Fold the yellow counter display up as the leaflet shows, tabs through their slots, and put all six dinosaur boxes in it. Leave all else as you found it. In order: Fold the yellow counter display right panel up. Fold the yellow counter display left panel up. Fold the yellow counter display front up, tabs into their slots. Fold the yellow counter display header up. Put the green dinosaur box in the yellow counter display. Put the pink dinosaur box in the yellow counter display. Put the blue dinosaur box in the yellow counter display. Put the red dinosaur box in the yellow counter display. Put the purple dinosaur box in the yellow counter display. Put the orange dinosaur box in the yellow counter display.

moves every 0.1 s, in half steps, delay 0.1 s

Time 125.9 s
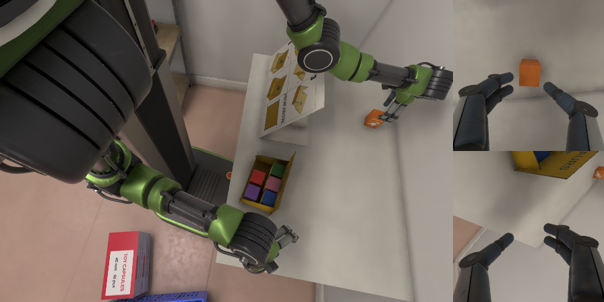C567 R547670253565574518555438557049t500467645i512533646m488533646e443629292 L654684372500600499538501592048t500533645i512468646m488468646e563612372

R533508490546540494500
R512504498524520497500
hold
hold
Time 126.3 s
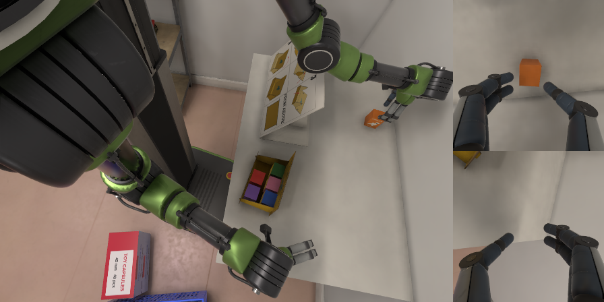C567 R555671251574565520562424518049t500467645i512533646m488533646e452631289 L654684372500600499538501592048t500533645i512468646m488468646e563612372

hold
hold
hold
L497510503500496500500t500504500i500496500m500496500
L493524506500492500500
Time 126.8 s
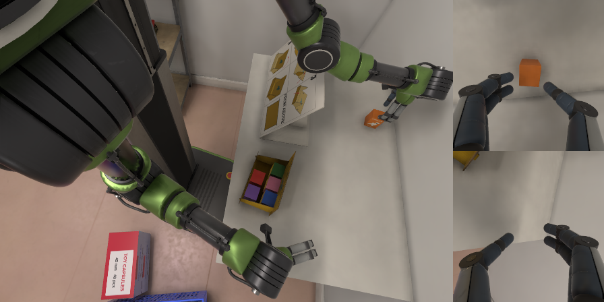C567 R555671251574565520562424517049t500467645i512533646m488533646e452631289 L654684372500600499538501592049t500533645i512468646m488468646e563612372

L493536506
L495538504
L498534501
L498524501
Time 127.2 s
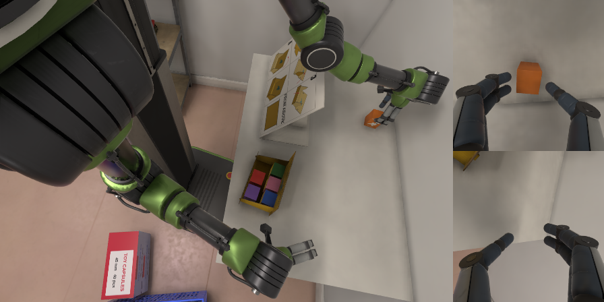C567 R555671251574565520562424517049t500467645i512533646m488533646e452631289 L653690373500600499535501594056t500537645i512464646m488464646e565611372

L498514501
hold
hold
hold
